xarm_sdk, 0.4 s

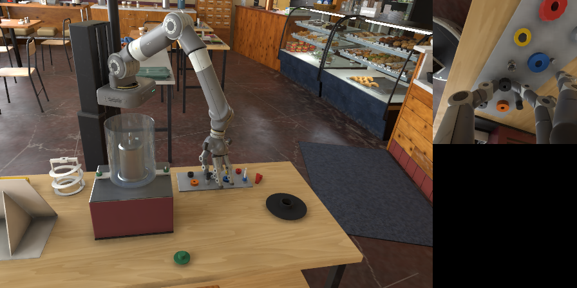R 569 -253 33, -9 -15 -99, 81 -59 1, 21, tips 0 -23 175, 30 107 170, 0 21 178, -30 104 173. Base. Camera 800 -1384 787, -16 87 -47, 97 21 6
arm.set_servo_cartesian([568.7, -252.6, 32.8, 179.1, 9.8, 53.9])
arm.set_gripper_position(119)
arm.move_thumb(0.0, -23.2, 175.3)
arm.move_index(30.3, 107.2, 169.9)
arm.move_middle(0.0, 21.5, 177.7)
arm.move_ring(-30.3, 104.0, 172.8)
base.move(0.0, 0.0, 0.0)

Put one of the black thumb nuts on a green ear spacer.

arm.set_servo_cartesian([564.4, -261.7, 63.0, 179.2, 9.8, 52.8])
arm.set_gripper_position(38)
arm.move_thumb(0.0, -16.4, 173.0)
arm.move_index(30.3, 99.2, 174.9)
arm.move_middle(0.0, 10.8, 174.3)
arm.move_ring(-30.3, 107.8, 169.6)
base.move(0.2, 0.0, 0.0)
